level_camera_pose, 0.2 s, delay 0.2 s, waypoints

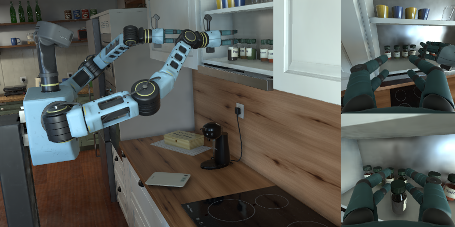R 235 58 1546, 83 -1 56, 56 0 -83, 27, tips 19 -22 131, 19 21 131, -19 23 131, -19 -23 131. L 49 48 1660, 99 7 10, 10 -1 -100, 42, tips 19 29 131, 19 -29 131, -19 -29 131, -19 29 131. Camera 1687, -1 22 97, 100 6 0
R559514637583499556556500417027t500500500i500500500m500500500r500500500 L512512665599507510510499400042t500500500i500500500m500500500r500500500

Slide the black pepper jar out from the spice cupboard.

R559516638583499556556500417027i500500501m500484495r500516495 L512512665599507510510500400042i500499500m500499500
